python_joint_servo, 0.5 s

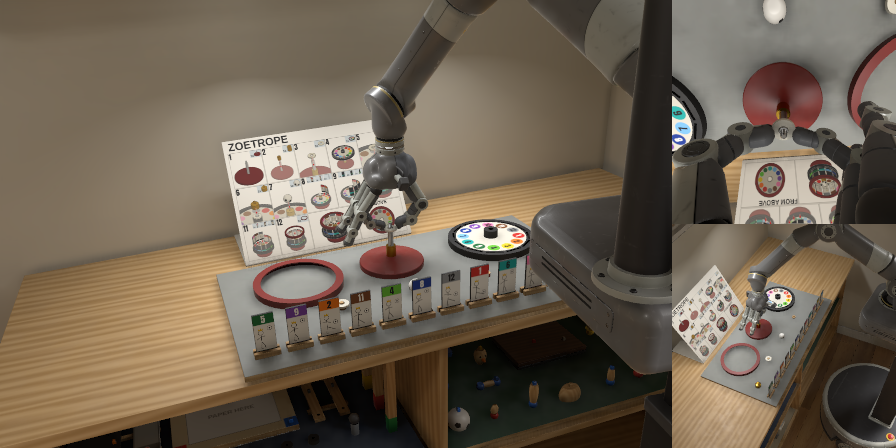R joints -16 52 10 86 -24 46 -71, 648 242 863, 5 2 -100, 0 100 2, 20, tips 0 -23 158, 30 98 176, 0 20 160, -30 104 173. Torso joints 811. Base. Camera -548 529 1414, 91 -13 -40, -17 -98 -7
arm.servo_j([-0.271, 0.912, 0.172, 1.506, -0.420, 0.798, -1.243])
arm.gripper.move(0.020)
arm.move_thumb(0.000, -0.023, 0.158)
arm.move_index(0.030, 0.098, 0.176)
arm.move_middle(0.000, 0.020, 0.160)
arm.move_ring(-0.030, 0.104, 0.173)
torso.move(0.811)
base.move(0.000, 0.000, 0.000)

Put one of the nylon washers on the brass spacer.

arm.servo_j([-0.273, 0.935, 0.169, 1.499, -0.419, 0.777, -1.234])
arm.gripper.move(0.005)
arm.move_thumb(0.000, -0.018, 0.156)
arm.move_middle(0.000, 0.012, 0.157)
arm.move_ring(-0.030, 0.109, 0.169)
